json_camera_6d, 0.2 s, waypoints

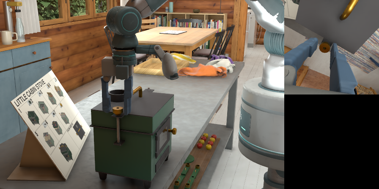R -49 43 1011, 0 96 29, 99 3 -10, 41. Base. Camera 590, 0 -96 -29
{"arm": {"position": [-0.049, 0.043, 1.011], "rotation": [0.104, -0.285, 0.953, 0.995, 0.034, -0.098], "gripper": 0.041}, "base": [0.000, 0.000, 0.000]}

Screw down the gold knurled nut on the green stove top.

{"arm": {"position": [-0.050, 0.040, 1.020], "rotation": [-0.416, -0.260, 0.872, 0.910, -0.117, 0.399], "gripper": 0.041}, "base": [0.000, 0.000, 0.000]}
